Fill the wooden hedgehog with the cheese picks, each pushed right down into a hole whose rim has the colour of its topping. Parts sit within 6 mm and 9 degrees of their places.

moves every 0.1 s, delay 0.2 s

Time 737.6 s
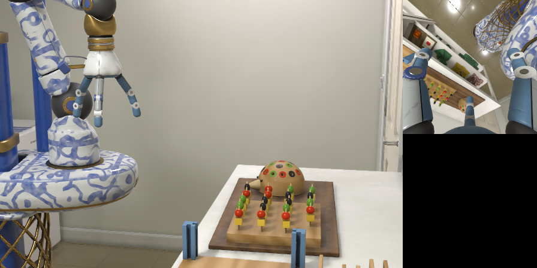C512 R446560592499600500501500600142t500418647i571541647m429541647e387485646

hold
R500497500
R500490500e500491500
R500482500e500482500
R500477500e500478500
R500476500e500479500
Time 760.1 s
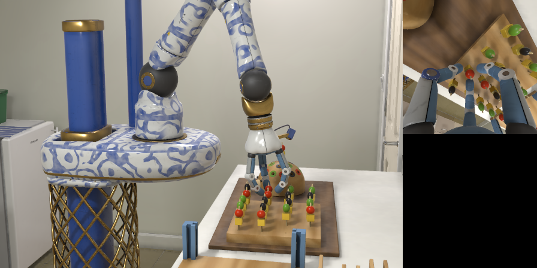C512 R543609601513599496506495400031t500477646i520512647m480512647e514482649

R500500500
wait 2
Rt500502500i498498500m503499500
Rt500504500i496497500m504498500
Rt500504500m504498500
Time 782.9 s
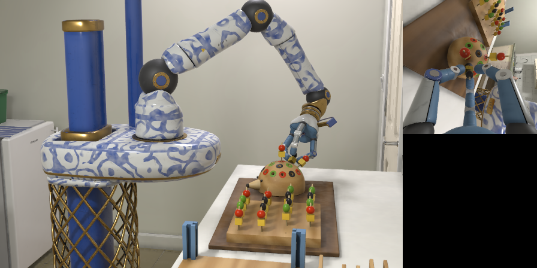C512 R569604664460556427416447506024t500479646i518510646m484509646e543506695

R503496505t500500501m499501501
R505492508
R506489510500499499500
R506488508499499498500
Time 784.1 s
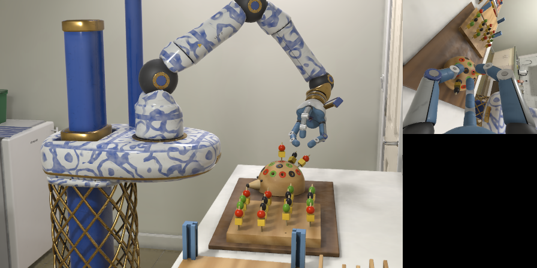C512 R575590651468552420409461511026t500479647i518510646m482511647e538498693

R500502452494497494500
R500506452495496494500
R500510453497496496500
R499514454498496497500
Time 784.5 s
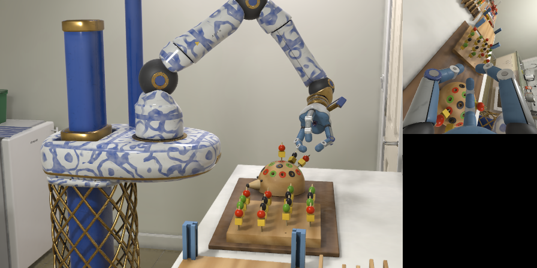C512 R575590633475547415406469511026t500479647i518510646m482511647e538497689

R497518456499495497500
R496519462500496498500
R495520470501497500500
R496517478502498500500e506509494
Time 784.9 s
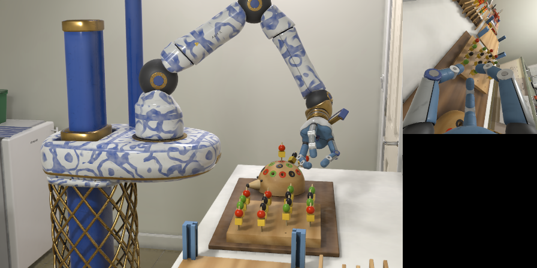C512 R574597611482545413404474506026t500479647i518510646m482511647e541501681

R496512486e504506497
R497508494501499500500
R498505497
R499503498
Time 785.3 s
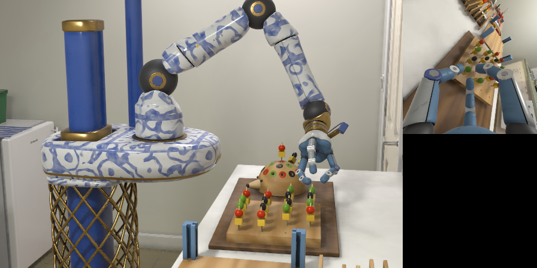C512 R572603604483547413404473504026t500479647i518510646m482511647e544504678

R499501499
hold
hold
R498502498500501500500t500496500i503502501m496502500
R497506495500502500500t500493500i506504501m494503500
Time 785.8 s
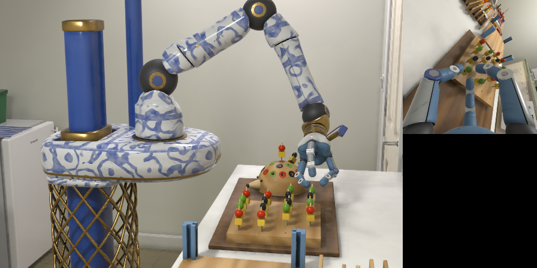C512 R572604603484547413404473504026t500479647i518510646m482511647e544504678

R495510492500503500500i506504500
R493512490500503500500m496502500
R493511491
R495509494
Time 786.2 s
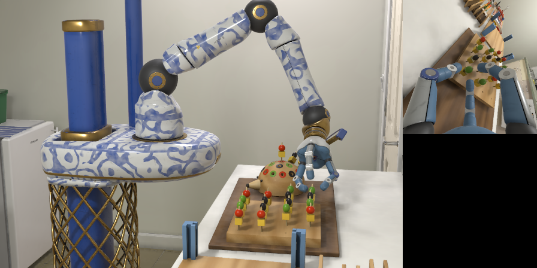C512 R570606602481547414404473506037t500473647i523513647m477513647e545506677

R497506497
hold
R499500499
hold
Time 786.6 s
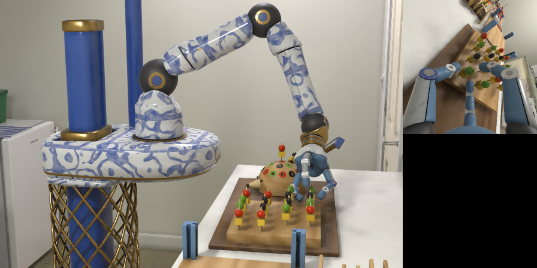C512 R568611599480547414404473508041t500472647i525514647m476514647e547510675

R500500500
hold
Rt500504500i498499500m503498500
Rt500506500i496498500m505497500
Rt500506500
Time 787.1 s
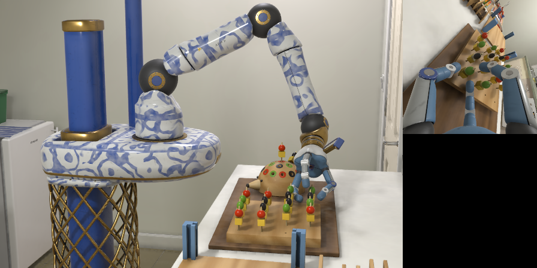C512 R568611599480547414404473508040t500473647i525514647m476514647e547510675

Rt500506500i496497500m505497500
Rt500506500i496497500m505497500
Rt500506500i496497500m505497500
Rt500506500i496498500m505497500
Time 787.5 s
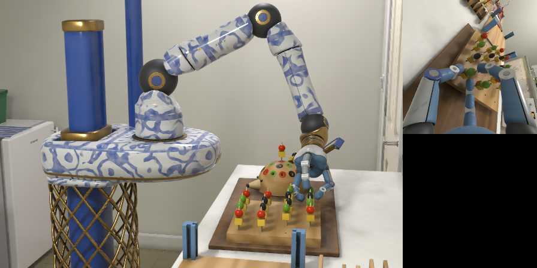C512 R568611599480547414404473508026t500480647i520511647m482511647e547510675

Rt500500499i495498500m505497499
Ri500500499m505497500
Rm505497500
Rt500507498i495497498m503498498
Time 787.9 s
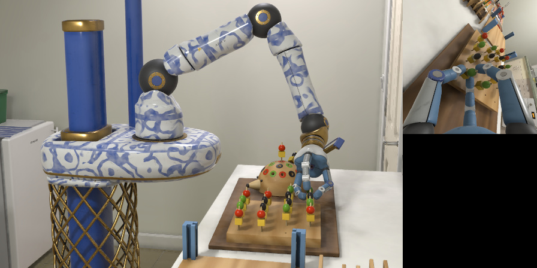C512 R568611599480547414404473508020t500482647i518510647m486508647e547510675

Rt500508498i493497498m503498497
R500499500
R500495500i496496498m504497497
R499489500
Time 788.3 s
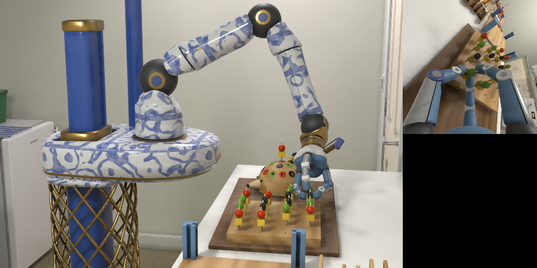C512 R568610599480547414404473507018t500483647i516511646m487508647e547509675

R499483500i497495498
R500480500
R500483500
R500489500
